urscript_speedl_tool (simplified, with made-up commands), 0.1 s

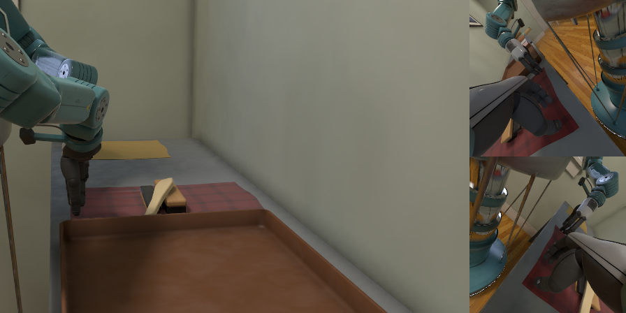R -277 314 1039, 0 100 1, -26 0 97, 40, tips 15 19 124, 21 75 125, 4 74 125. L -325 308 1241, 1 100 -1, -33 1 95, 40, tips 15 -20 124, 21 -74 125, 4 -75 125. Base. Camera 353, 1 21 98, 100 -3 0

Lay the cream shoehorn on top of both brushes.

right: speedl(in_tool([0.000, 0.000, 0.000, 0.00, 0.00, 0.00]), a=5)
right: rq_move(148)
right: set_thumb([0.000, 0.000, 0.000])
right: set_index([0.000, 0.000, 0.000])
right: set_middle([0.000, 0.000, 0.000])
left: speedl(in_tool([0.000, 0.000, 0.000, 0.00, 0.00, 0.00]), a=5)
left: rq_move(148)
left: set_thumb([0.000, 0.000, 0.000])
left: set_index([0.000, 0.000, 0.000])
left: set_middle([0.000, 0.000, 0.000])
set_base([0.000, 0.000, 0.00])
